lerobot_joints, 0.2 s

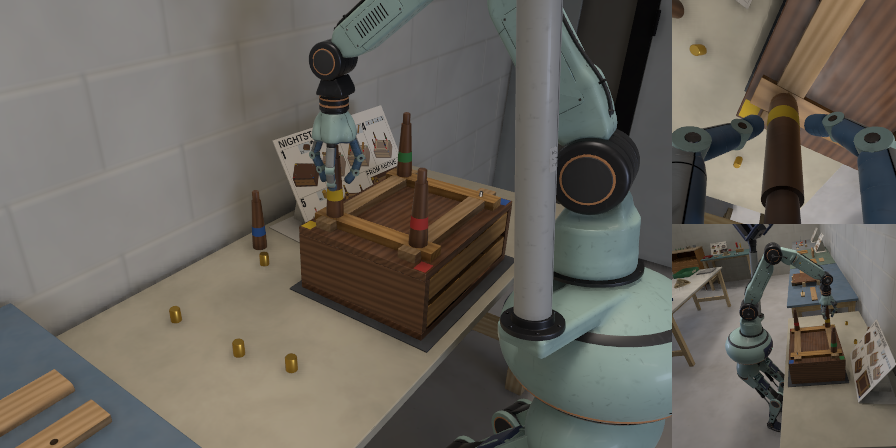R joints -23 19 102 -4 50 -170, 430 186 265, 0 0 -100, -96 -26 0, 42, tips 0 -28 147, 25 14 146, -25 15 146. Torso joints 255. Base. Camera -499 819 752, 73 -50 -47, -57 -82 -1
{"j1.pos": -22.9, "j2.pos": 19.5, "j3.pos": 102.2, "j4.pos": -4.2, "j5.pos": 50.3, "j6.pos": -169.9, "grip.pos": 29, "thumb_x.pos": 0.0, "thumb_y.pos": -28.4, "thumb_z.pos": 146.6, "index_x.pos": 25.3, "index_y.pos": 14.4, "index_z.pos": 146.4, "middle_x.pos": -24.8, "middle_y.pos": 14.5, "middle_z.pos": 146.2, "t1.pos": 255.5, "forward.pos": 0.0, "left.pos": 0.0, "turn_left.pos": 0.0}

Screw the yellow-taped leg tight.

{"j1.pos": -22.9, "j2.pos": 19.5, "j3.pos": 102.2, "j4.pos": -4.2, "j5.pos": 50.3, "j6.pos": -169.9, "grip.pos": 28, "thumb_x.pos": 0.0, "thumb_y.pos": -25.9, "thumb_z.pos": 146.6, "index_x.pos": 23.2, "index_y.pos": 13.3, "index_z.pos": 146.4, "middle_x.pos": -23.4, "middle_y.pos": 13.6, "middle_z.pos": 146.2, "t1.pos": 255.5, "forward.pos": 0.0, "left.pos": 0.0, "turn_left.pos": 0.0}
